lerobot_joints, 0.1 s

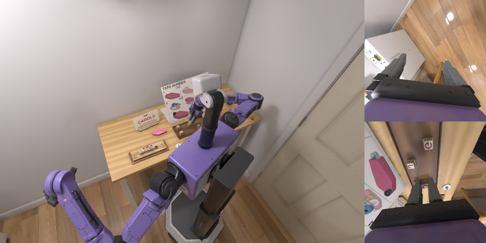R joints 108 100 63 139 -66 -84 -11, 348 -283 106, 12 28 -95, -96 28 -4, 19. L joints 144 111 71 116 -57 -145 166, 358 588 286, 26 31 -91, -88 -32 -36, 94. Torso joints 753. Base. Camera -181 445 1142, 42 -50 -76, -73 -68 4
{"right_j1.pos": 108.5, "right_j2.pos": 100.0, "right_j3.pos": 63.0, "right_j4.pos": 139.4, "right_j5.pos": -65.8, "right_j6.pos": -84.2, "right_j7.pos": -11.3, "right_grip.pos": 21, "left_j1.pos": 144.1, "left_j2.pos": 111.1, "left_j3.pos": 70.6, "left_j4.pos": 115.5, "left_j5.pos": -56.8, "left_j6.pos": -144.6, "left_j7.pos": 166.1, "left_grip.pos": 100, "t1.pos": 752.7, "forward.pos": 0.0, "left.pos": 0.0, "turn_left.pos": 0.0}

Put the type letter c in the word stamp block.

{"right_j1.pos": 110.0, "right_j2.pos": 86.2, "right_j3.pos": 65.2, "right_j4.pos": 140.2, "right_j5.pos": -73.6, "right_j6.pos": -87.2, "right_j7.pos": 6.7, "right_grip.pos": 0, "left_j1.pos": 144.1, "left_j2.pos": 111.1, "left_j3.pos": 70.5, "left_j4.pos": 115.5, "left_j5.pos": -56.8, "left_j6.pos": -144.5, "left_j7.pos": 166.0, "left_grip.pos": 100, "t1.pos": 752.7, "forward.pos": -0.2, "left.pos": 0.0, "turn_left.pos": 0.0}
